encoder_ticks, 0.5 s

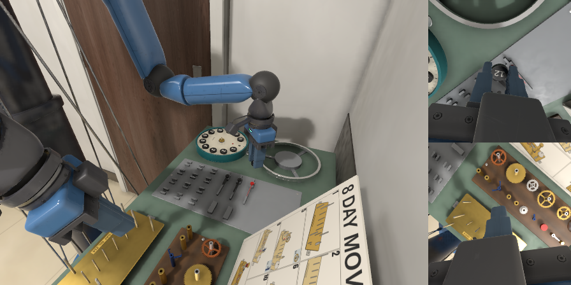R joints 21 -20 140 25 -105 -53, 345 -219 189, 34 31 -89, 67 -74 0, 0. L joints -10 13 89 0 -101 42, 512 141 75, 1 -1 -100, 54 -84 1, 24. Torso joints 792. Base. Camera 544 -371 477, -25 79 -56, 96 29 -2
2283,1817,3640,2330,853,1443,0,1937,2196,3055,2051,899,2528,24,792,0,0,2048

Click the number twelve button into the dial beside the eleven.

2283,1817,3640,2330,853,1443,0,2005,2136,3135,2050,886,3001,0,792,0,0,2048
